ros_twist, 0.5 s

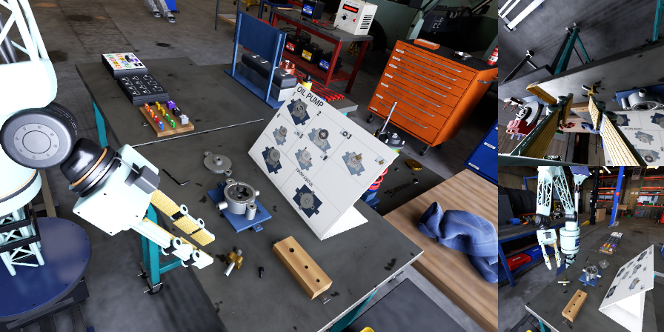R 398 -754 118, 60 -38 -70, 54 84 0, 44. Base. Camera 197 -1081 631, 53 60 -61, 81 -56 16

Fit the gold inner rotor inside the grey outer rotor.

twist: {linear: {x: 0.011, y: -0.018, z: -0.014}, angular: {x: -0.01, y: -0.11, z: 0.29}}
gripper: {position: 0.044}
cmd_vel: {linear: {x: 0.000, y: 0.000}, angular: {z: 0.000}}
